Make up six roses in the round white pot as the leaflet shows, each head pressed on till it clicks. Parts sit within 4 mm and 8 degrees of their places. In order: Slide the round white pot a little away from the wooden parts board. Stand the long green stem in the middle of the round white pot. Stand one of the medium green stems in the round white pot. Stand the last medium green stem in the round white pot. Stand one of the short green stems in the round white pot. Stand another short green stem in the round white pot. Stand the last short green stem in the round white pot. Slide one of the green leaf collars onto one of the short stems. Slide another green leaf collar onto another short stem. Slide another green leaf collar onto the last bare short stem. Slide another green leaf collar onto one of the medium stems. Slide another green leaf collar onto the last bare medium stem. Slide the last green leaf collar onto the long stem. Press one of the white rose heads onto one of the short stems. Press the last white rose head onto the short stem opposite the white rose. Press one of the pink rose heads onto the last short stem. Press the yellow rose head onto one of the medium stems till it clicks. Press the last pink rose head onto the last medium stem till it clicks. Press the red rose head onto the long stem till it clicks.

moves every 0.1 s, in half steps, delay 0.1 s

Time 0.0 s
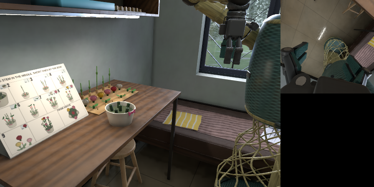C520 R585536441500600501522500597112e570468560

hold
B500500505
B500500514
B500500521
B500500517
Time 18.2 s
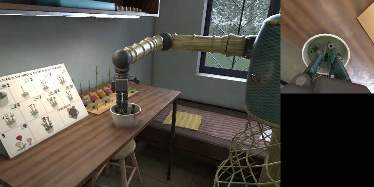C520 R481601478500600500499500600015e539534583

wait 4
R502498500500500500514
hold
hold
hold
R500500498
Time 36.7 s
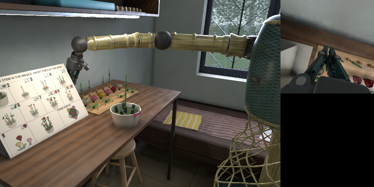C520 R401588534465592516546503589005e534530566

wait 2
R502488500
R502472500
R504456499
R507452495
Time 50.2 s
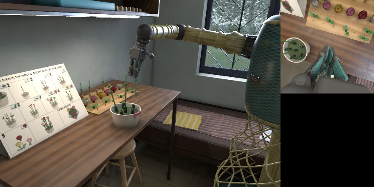C520 R492572524474597500547513587004e567521629

R454480406494500497500e441488422
R441478420e449488425
R442478443496500501500e461492439
R455484465e474494458
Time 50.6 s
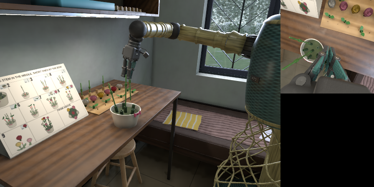C520 R481567502477597496547515587004e552518608

R472492482498500502500e487496478
Re495504493
hold
hold
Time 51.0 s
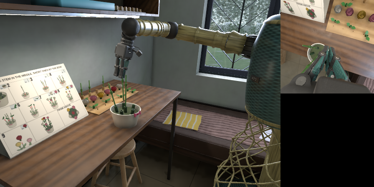C520 R476566499476597495547516587004e550518606

R500500500
hold
hold
R500500502
hold
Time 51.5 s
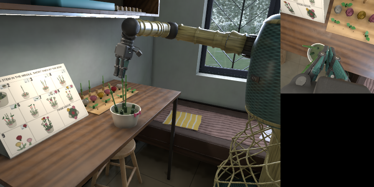C520 R476566499476597495547516587004e550518606

hold
hold
R500502498
R500506498
R500508498500500498500
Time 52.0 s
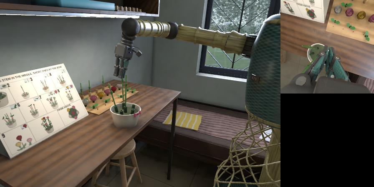C520 R475566499476597495547516587004e550518606

R501510496498500498500
R501510496
R500510498
R502508498
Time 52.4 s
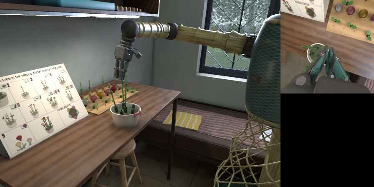C520 R475569499477597494547516587004e550519606

R503510496
R501510496
R501508496
R501508496
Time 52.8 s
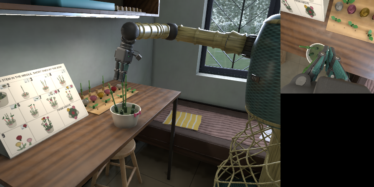C520 R476571498477597494547516587004e550520605

R503508496
R501510496
R500510498
R500510498
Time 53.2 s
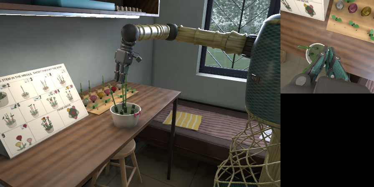C520 R476573498477597494547516587004e550520605

R502508498
R503508496
R501510496e497510495
R500508498e497510495
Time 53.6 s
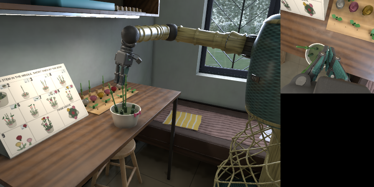C520 R476575497477597494547516587004e550521605

hold
hold
hold
hold
R500500498500500500524
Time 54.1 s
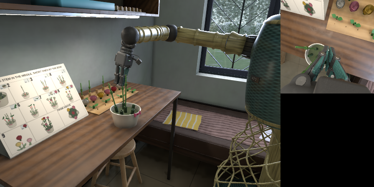C520 R476576497477597494547516587004e549522605

hold
hold
hold
R500492502
